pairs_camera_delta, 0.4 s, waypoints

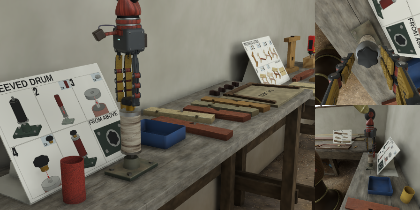R -73 -24 1157, 1 97 25, -48 -21 85, 57. Camera 475, -1 -97 -25

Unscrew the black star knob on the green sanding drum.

position x=-1 y=+0 z=+0 rotation rx=+0.0 ry=-0.3 rz=-0.2 grip=-25
